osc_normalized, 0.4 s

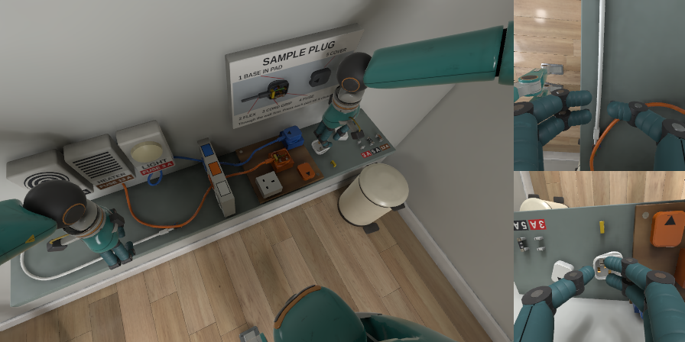R 514 -273 79, 1 -14 -99, -6 99 -14, 12, tips 0 -14 144, 12 14 146, -12 15 146. L 430 303 42, 0 0 -100, 100 8 0, 15, tips 0 17 130, 12 -16 131, -12 -15 131. Base. Camera 212 94 633, 43 -21 -88, -35 -93 5

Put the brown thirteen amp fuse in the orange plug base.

[-0.025, -0.559, -0.063, 0.111, 0.010, 0.000, 0.77, 0.000, 0.000, 0.000, 0.000, 0.000, 0.000, 0.000, 0.000, 0.000, 0.000, 0.000, 0.000, 0.000, 0.000, 0.000, 0.75, 0.000, 0.000, 0.000, 0.000, 0.000, 0.000, 0.000, 0.000, 0.000, 0.000, 0.000, 0.000]
